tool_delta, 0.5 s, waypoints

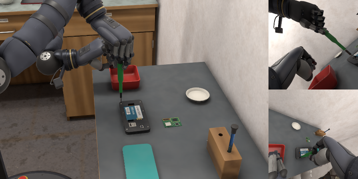R -41 467 821, 0 100 -9, 90 -4 -44, 2, tips 15 35 124, 16 59 125, 6 45 63, -10 43 56, -22 42 50. L -40 527 937, 85 49 19, -51 86 6, 0, tips 21 -44 80, 18 -48 125, 6 -43 74, -10 -40 67, -22 -39 60. Base. Camera 1489, 0 56 83, 100 1 0

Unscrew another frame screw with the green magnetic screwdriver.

R500500502500500500498t501517494i503483493m500500500r500499500l500500500 L500500500t500500499i500500500m500500500r500500500l500500500 B500500500
